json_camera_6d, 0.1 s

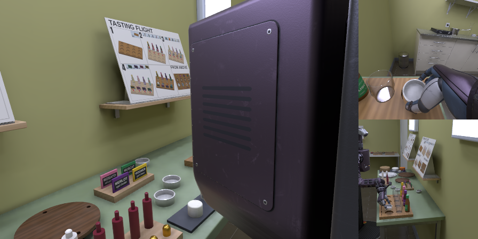R 348 67 1019, -23 76 60, 87 -11 48, 34, tips 13 8 105, 13 72 105, 5 38 53, -8 35 47, -18 35 43. Base. Camera 1178, -4 -98 -18
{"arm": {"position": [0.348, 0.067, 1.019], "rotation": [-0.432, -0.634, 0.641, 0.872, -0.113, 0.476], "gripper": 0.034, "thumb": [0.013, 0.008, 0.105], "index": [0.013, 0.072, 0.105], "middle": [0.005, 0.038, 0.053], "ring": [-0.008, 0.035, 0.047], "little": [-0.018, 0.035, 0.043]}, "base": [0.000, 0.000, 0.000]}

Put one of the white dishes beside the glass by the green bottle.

{"arm": {"position": [0.355, 0.077, 1.038], "rotation": [-0.387, -0.639, 0.664, 0.904, -0.120, 0.411], "gripper": 0.019, "thumb": [0.014, 0.026, 0.102], "index": [0.014, 0.055, 0.104], "middle": [0.005, 0.038, 0.053], "ring": [-0.008, 0.035, 0.048], "little": [-0.018, 0.035, 0.043]}, "base": [0.000, 0.000, 0.000]}
